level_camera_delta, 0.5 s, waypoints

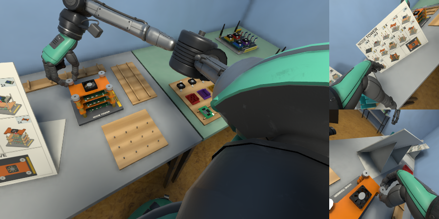R -275 364 393, -1 100 -1, -71 -1 -71, 15, tips 15 34 124, 24 65 125, 6 63 125, -9 40 63, -21 39 56. L -495 270 -116, 0 100 0, 29 0 -96, 96, tips 15 12 123, 21 -106 124, 4 -106 125, -13 -107 122, -28 -104 102. Base. Head -46 46. Camera 484, 7 78 62, 100 -9 0

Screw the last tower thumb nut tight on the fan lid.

R500500497501614501486t501508498i499496499m500495498r500500496l500502496 L499500499500500500500 B500500500 E501500
